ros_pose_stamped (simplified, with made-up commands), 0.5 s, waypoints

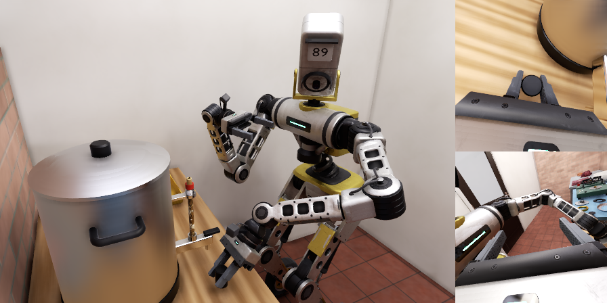R 287 1 347, -28 96 -7, 96 28 -6, 110. L 591 210 58, 70 -8 -71, -11 -99 0, 33. Base. Camera 933 767 702, -51 -76 -40, -83 56 0
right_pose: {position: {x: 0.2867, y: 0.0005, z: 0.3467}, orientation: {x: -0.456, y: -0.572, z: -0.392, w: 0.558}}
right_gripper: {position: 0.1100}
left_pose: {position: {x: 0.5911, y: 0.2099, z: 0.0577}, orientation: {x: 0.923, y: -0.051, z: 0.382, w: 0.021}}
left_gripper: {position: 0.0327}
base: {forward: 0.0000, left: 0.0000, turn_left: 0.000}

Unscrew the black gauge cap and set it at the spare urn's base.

right_pose: {position: {x: 0.2867, y: 0.0004, z: 0.3466}, orientation: {x: -0.455, y: -0.572, z: -0.392, w: 0.558}}
left_pose: {position: {x: 0.5910, y: 0.2100, z: 0.0268}, orientation: {x: 0.922, y: -0.051, z: 0.382, w: 0.020}}
left_gripper: {position: 0.0221}
base: {forward: 0.0001, left: 0.0000, turn_left: 0.000}
